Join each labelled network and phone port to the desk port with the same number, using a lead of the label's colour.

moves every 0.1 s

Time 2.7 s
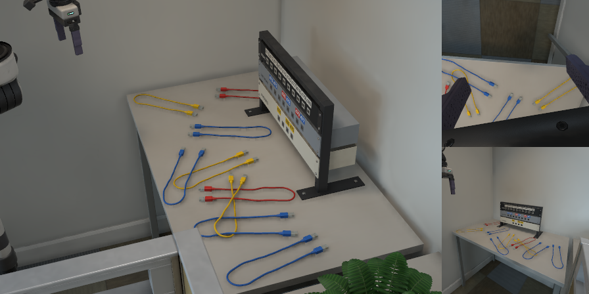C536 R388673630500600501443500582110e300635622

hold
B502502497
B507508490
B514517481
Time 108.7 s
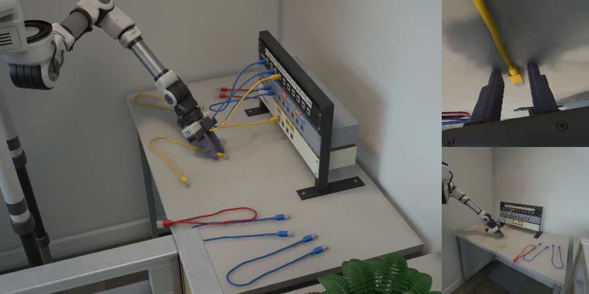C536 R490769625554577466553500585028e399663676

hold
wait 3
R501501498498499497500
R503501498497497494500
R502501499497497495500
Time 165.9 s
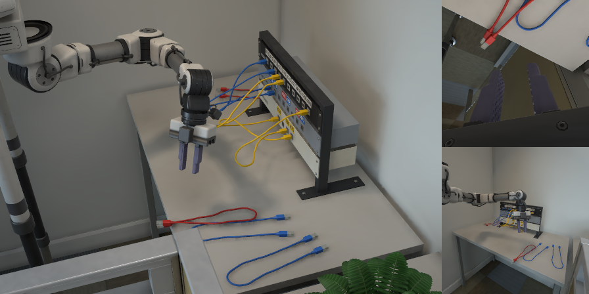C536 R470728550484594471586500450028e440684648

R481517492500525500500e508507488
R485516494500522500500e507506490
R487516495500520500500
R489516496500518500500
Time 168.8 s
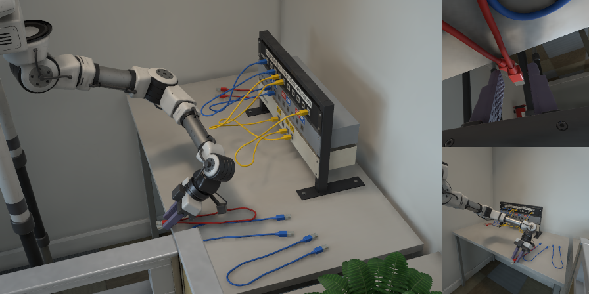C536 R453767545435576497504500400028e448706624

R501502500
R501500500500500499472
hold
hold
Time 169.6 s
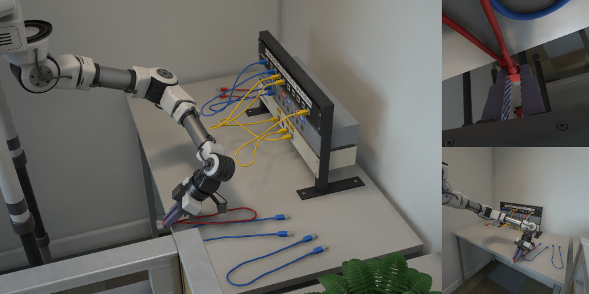C536 R454767545436576498504500400012e448706624

hold
R503488498500495500500
R508477495500488500500
R514475492500480500500e496493514
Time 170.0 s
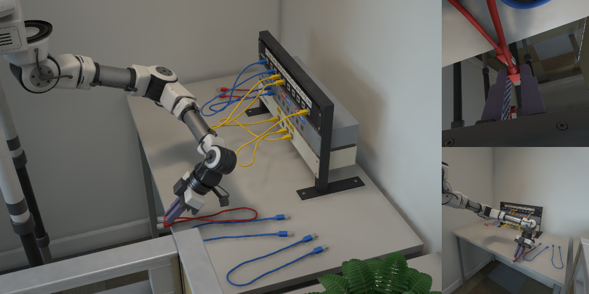C536 R456761544436577491515500401012e448705626

R518481490500475500500e494496515
R520485489500471500500e491499517
R521485489500470500500e489502517
R520484491500470500500e488500519
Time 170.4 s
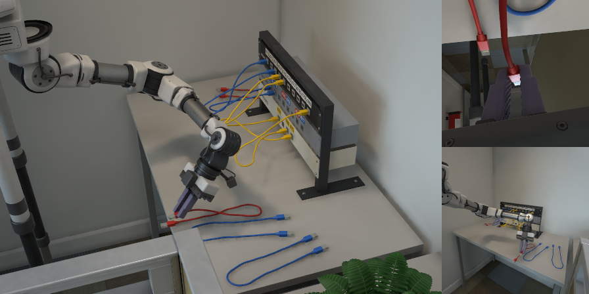C536 R464754539446577466553500415012e445704633

R519484494500470500500
R517483499499470500500
R516482504499470500500
R514480510500471500500e478496529
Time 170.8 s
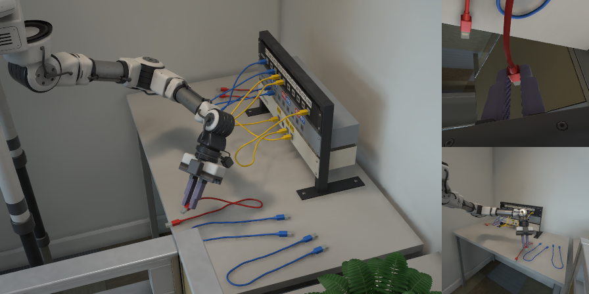C536 R471747540465577446584500446012e438705642

R512479514500471501500e476493530
R510478519500470501500e472493531
R509478522500470500500e469493531
R508477524500471500500e469491529
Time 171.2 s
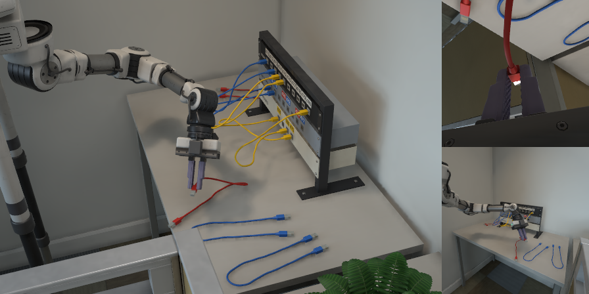C536 R475738548491577437599500485012e427701655

R508477525500471500500e469490527
R509478527499470501500e469490524
R509479528499470501500
R511481529500471501500
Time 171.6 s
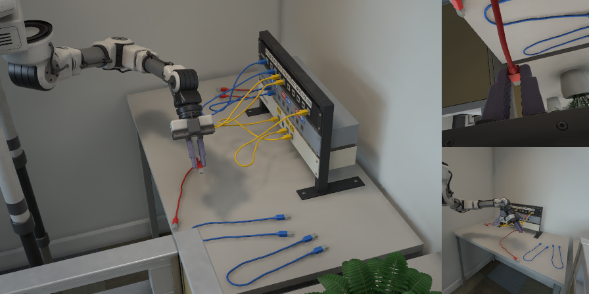C536 R478729559518576438596500528012e414697665

R513483530500471500500
R515485533500470500500
R517486536500470500500
R519489538500470501500e485492508
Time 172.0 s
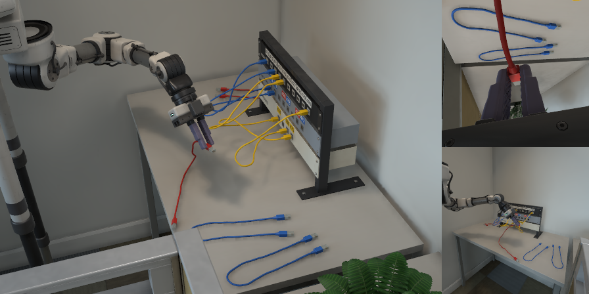C536 R485723573542576451576500565012e404695670

R521491539500470501500
R522493540500470501500
R522493540500470500500
R522493542500470500500
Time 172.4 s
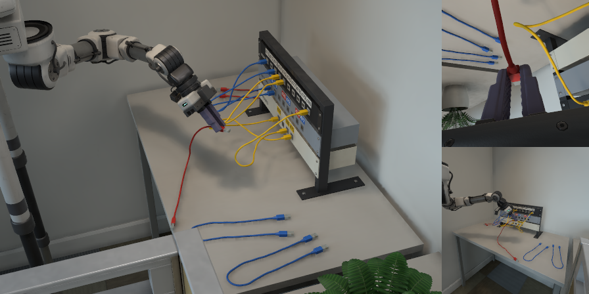C536 R494720590559576473541500591012e401693672

R523494543500470501500e504496500
R527497549501471502500e508493499
R531500554501473502500e508494499
R534505557501478502500e506496499
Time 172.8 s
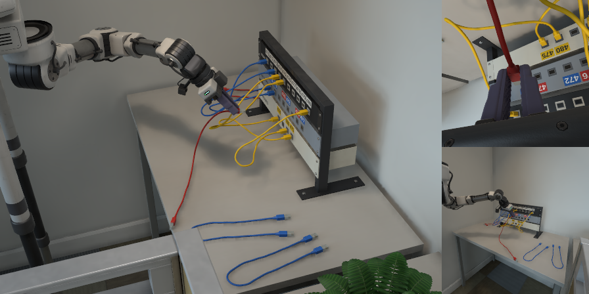C536 R506718611563578498503500600012e403692672

R535509556500483503500e506497499
R534512549500486503500e511499496
R533514539500488502500e515501494
R531516528500490501500e518502492
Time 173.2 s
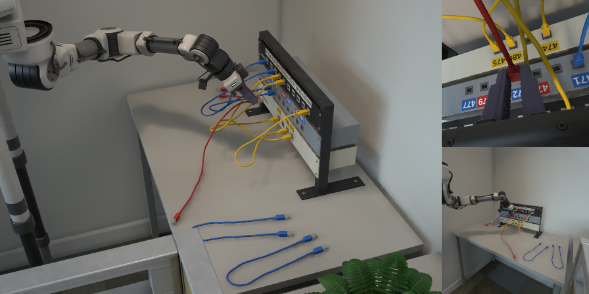C536 R520723630559580510483500598012e407691670

R528516520500491501500
R526515513500492500500
R523514509501492500500
R514510505
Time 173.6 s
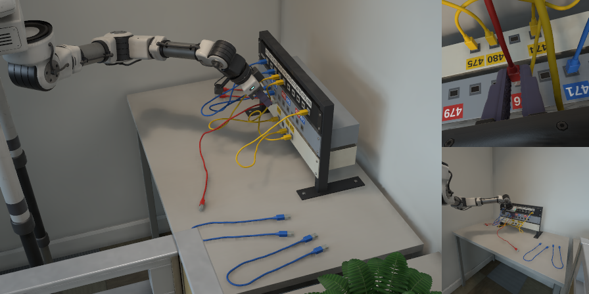C536 R530729635557580517471500596012e415693666

R505504502
hold
hold
hold
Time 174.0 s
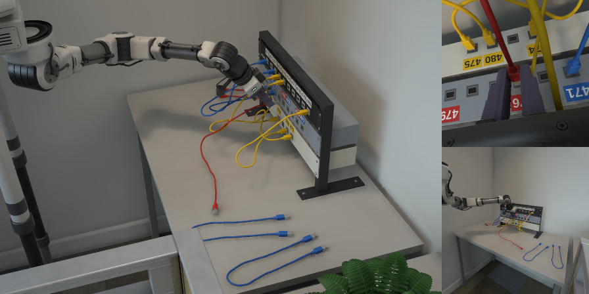C536 R530729635557580517471500596012e416693665

hold
hold
R505503502
R509505503
R510505503
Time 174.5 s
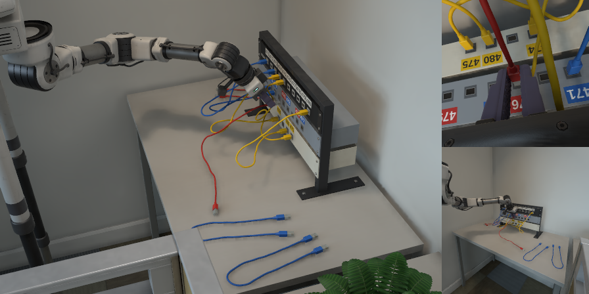C536 R532730636557580517471500596012e417693665

R509503501
R508502501
R507501502500500499500
R505500502e501497500
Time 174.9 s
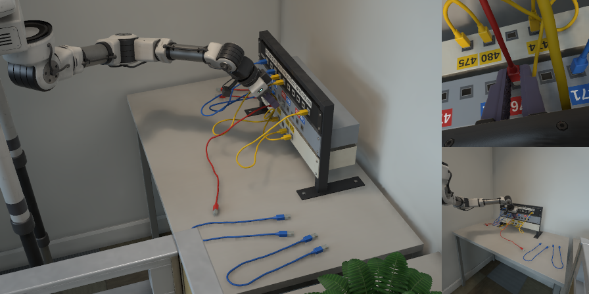C536 R535731637557580517471500596012e419694663

hold
hold
hold
hold
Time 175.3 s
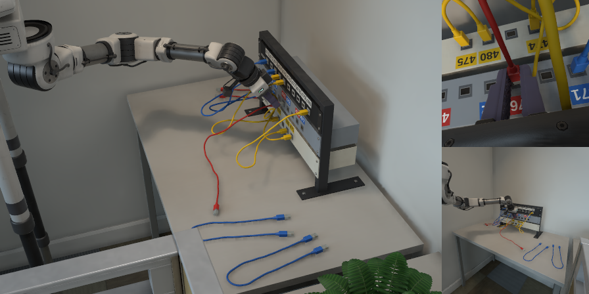C536 R535731637557580517471500596012e419693663

R505500502
R508500503501500499500
R510500503501500498500
R510500503
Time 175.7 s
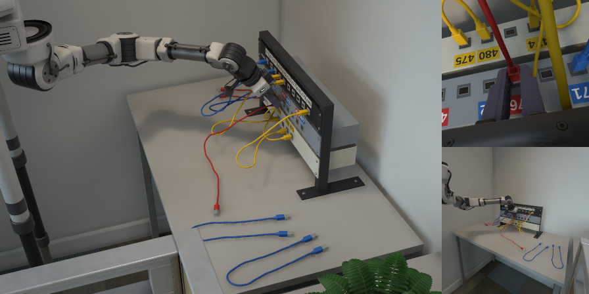C536 R536731637557580518471500596012e420693663

R510500504
R510500504
hold
hold
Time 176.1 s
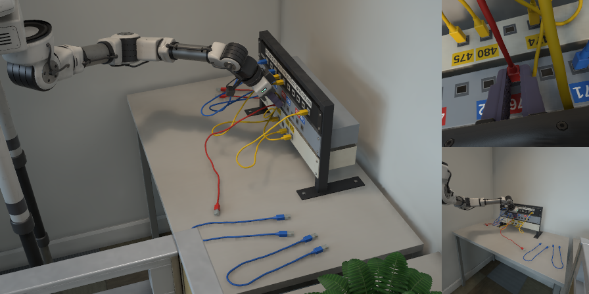C536 R537731637558580518471500596012e421693662

hold
hold
hold
R503499502500500499500
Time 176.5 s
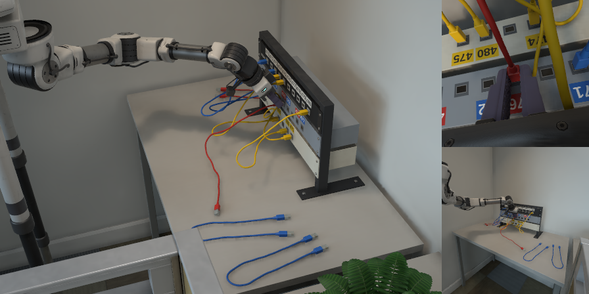C536 R538731637558580518471500596012e421693662

R500499501500500500500
hold
hold
R500500501500500500510
R500500501500500500506
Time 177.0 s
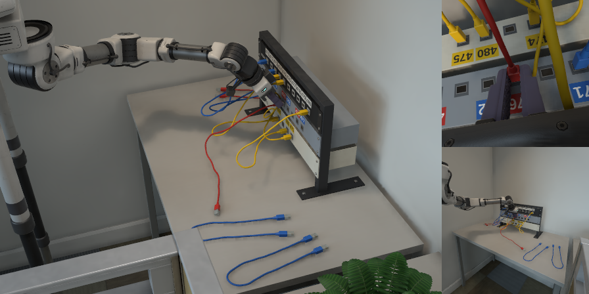C536 R538731637558580517471500596012e421693663

hold
hold
hold
hold
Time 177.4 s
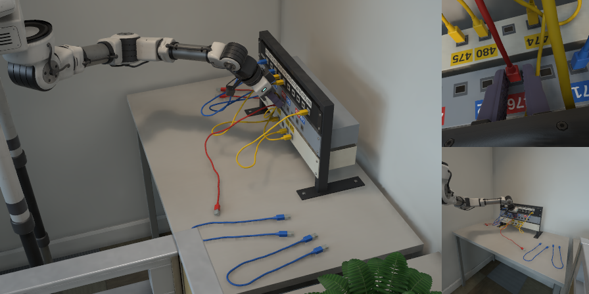C536 R537731638558580518471500596018e421693663

R499498499
R493490497
R486480494499500501510
R480474489499502501500e491487509
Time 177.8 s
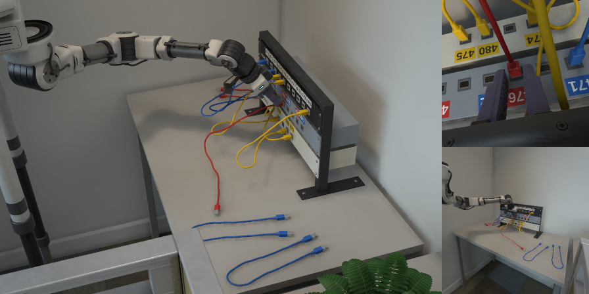C536 R535728637557580517471500596019e419692664

R477472483500504500500e490485510
R472470474500507501500
R467469466500511502500
R463472460500516502500
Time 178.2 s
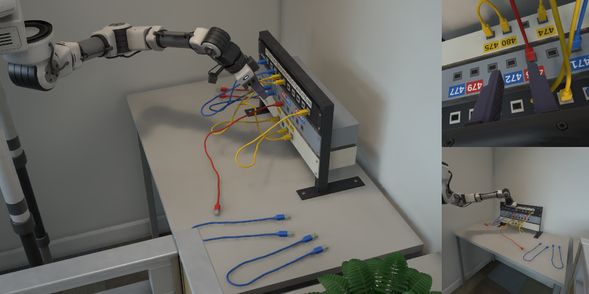C536 R523716627558581511480500598028e415686668

R462479457500520503500e489491507
R465490458500524504500e490493506
R470501461500526505500
R474509464500528505500
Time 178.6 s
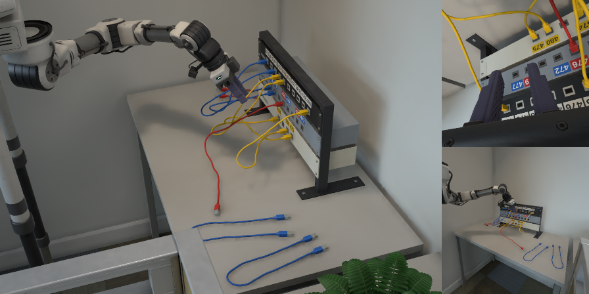C536 R509711610554584494512499599028e410684670

R476512466500528505500
R477513468501528504500
R477512468502528504500e501504499
R477513468502528504500e505502497
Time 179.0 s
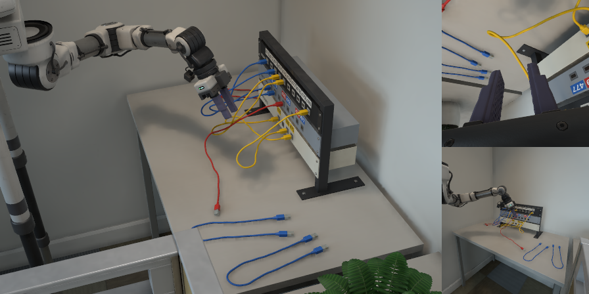C536 R499716597543587476550500587028e410687670

R477513468502528504500e508501496
R478513468503528503500
R478514469503528503500
R481519471503527502500
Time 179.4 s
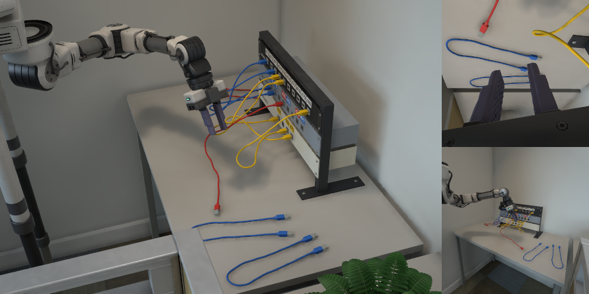C536 R490721583526590466580500560028e414688668

R485523473503526502500
R490526478504523502500
R494526482503520501500e516504489
R497527485503519501500
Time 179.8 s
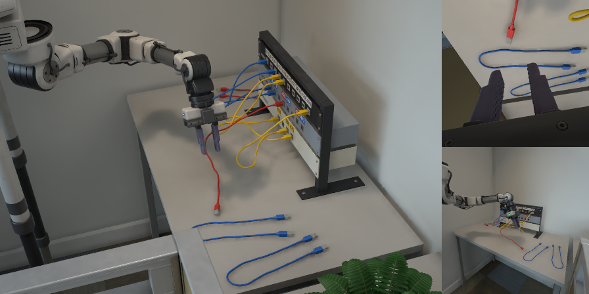C536 R485732574511592464595500530028e420691663

R500529486503518500500
R502532487503517500500
R504534489502516500500
R504532491502514500500
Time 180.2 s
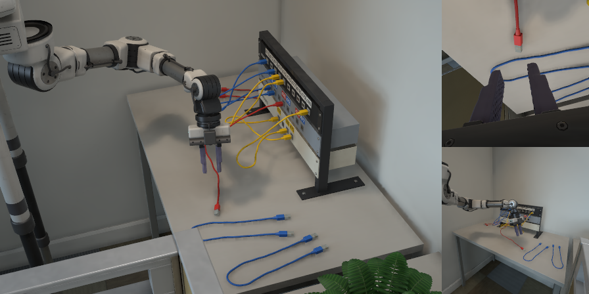C536 R486745569501594465600500505028e427695658

R504528493502512500500e511506489
R503516496
R502506499
R500500500500500499500
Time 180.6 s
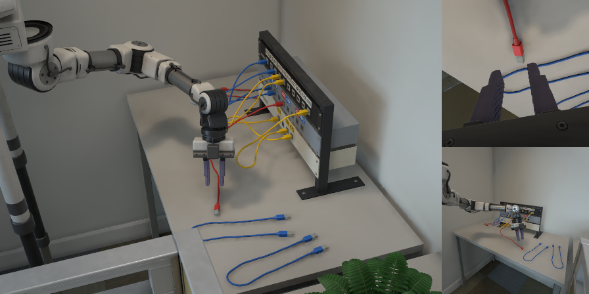C536 R487752567498594467600500494028e430697654

hold
hold
R502508498495501501500
R503517496489503501500
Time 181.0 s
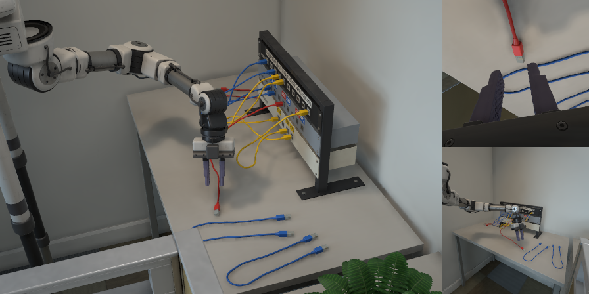C536 R487753566498594465600500493028e429698655

R503524494486504501500
R502525493485504501500
R502524494487503501500
R501522496490502501500e491519494
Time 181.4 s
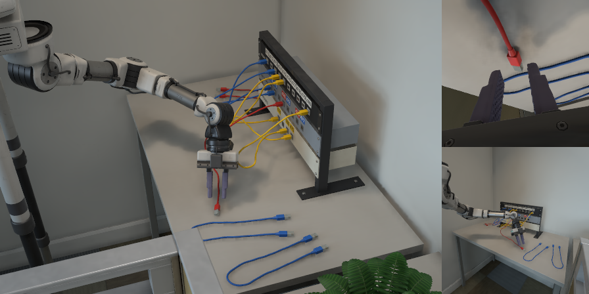C536 R488763564493585447599500488028e423711653

R500520497
R500517498498500500500
R500510499
R500504500500500500500
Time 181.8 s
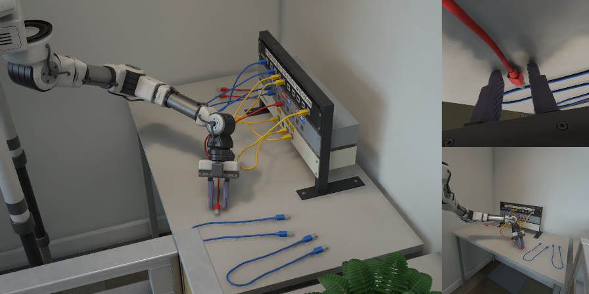C536 R488770563492582443599500487028e421715651

hold
hold
R501499500500500494495
R501497500499500488500
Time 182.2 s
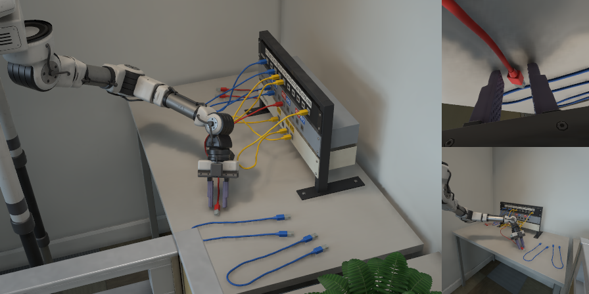C536 R489769563497582443599495487028e420715651

R501497500498500485500
R501498499498500487500
R501499499499500492500
hold
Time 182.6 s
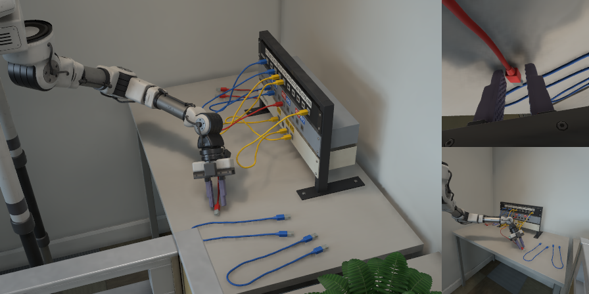C536 R489769563509580441597480487023e414718654

hold
hold
R500500501500500500477
hold
